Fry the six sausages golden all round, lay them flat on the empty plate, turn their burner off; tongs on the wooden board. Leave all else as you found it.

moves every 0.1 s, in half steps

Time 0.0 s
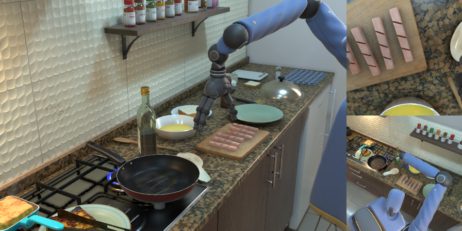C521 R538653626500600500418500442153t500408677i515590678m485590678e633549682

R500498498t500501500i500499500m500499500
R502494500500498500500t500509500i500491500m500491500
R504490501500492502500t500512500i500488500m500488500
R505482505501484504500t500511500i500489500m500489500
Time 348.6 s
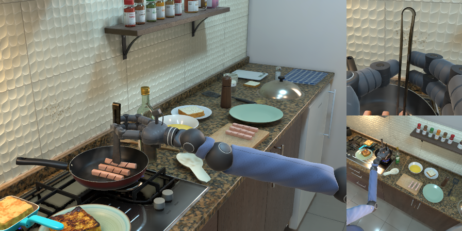C521 R450632567409495540540500591010t500483674i515514676m485516677e634673535

R496486487
R499466490
R504450499
R507442505e490484517
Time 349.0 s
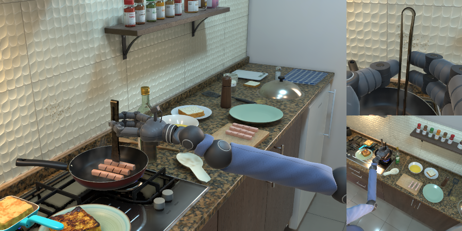C521 R450627566409495541541500591010t500483674i515514676m485515677e632672534

R516450502500500498500e497488520
R529460494
R550454487498500498500
R569438481499500496500e528512514
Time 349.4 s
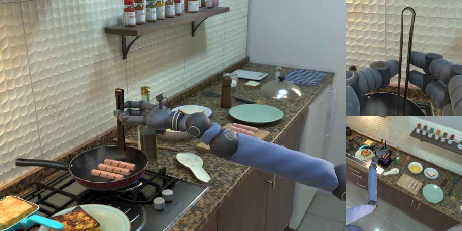C521 R455620566409497541541500591010t500483674i515514676m485515677e634672537

R582428479499500496500e532510519
R586426478499500496500e530508518
R584426479499500496500e522504515
R584426479497502495500e518502515
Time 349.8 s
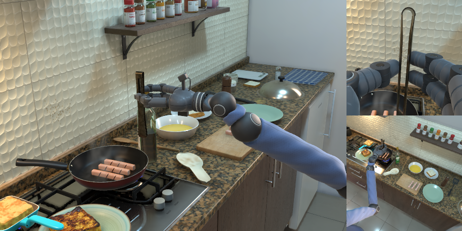C521 R474603561408501540540500592010t500483674i515514676m485515677e641674541

R582430479497502495500e512500514
R575432480499500496500e510498516
R557448484501500496500
R538464489
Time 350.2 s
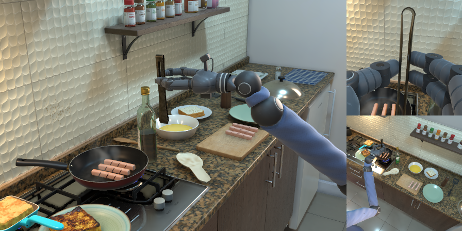C521 R490590558409505540540500591010t500483674i515514676m485515677e643674544

R517482492
hold
hold
hold
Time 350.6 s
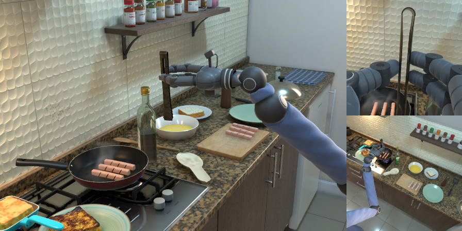C521 R492588557409505541541500591010t500483674i515514676m485515677e643674544

hold
hold
hold
hold
hold
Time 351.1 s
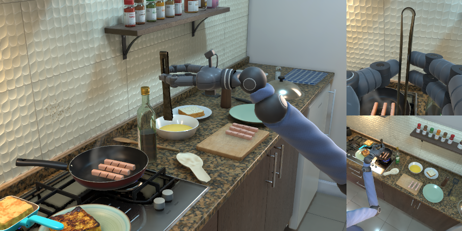C521 R492588557409505541541500591010t500483674i515514676m485515677e643674544

R501496494
hold
hold
hold
hold
